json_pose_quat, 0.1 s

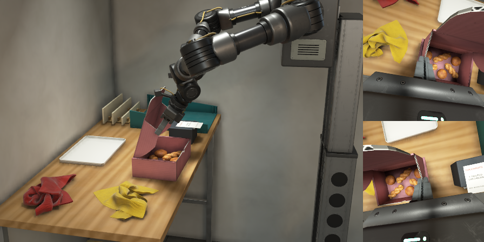R 553 -26 195, 47 -3 -88, -6 -100 0, 2. L 568 207 195, 54 -3 -84, -6 -100 0, 2. Base. Camera 208 1891 828, 15 -93 -33, -99 -16 0
{"right": {"position": [0.553, -0.026, 0.195], "rotation": [0.008, 0.970, -0.031, 0.241], "gripper": 0.002}, "left": {"position": [0.568, 0.207, 0.195], "rotation": [0.007, 0.959, -0.029, 0.283], "gripper": 0.002}, "base": [0.000, 0.000, 0.000]}

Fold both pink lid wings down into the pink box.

{"right": {"position": [0.536, -0.024, 0.177], "rotation": [0.009, 0.949, -0.039, 0.311], "gripper": 0.003}, "left": {"position": [0.551, 0.206, 0.177], "rotation": [0.011, 0.935, -0.022, 0.353], "gripper": 0.003}}
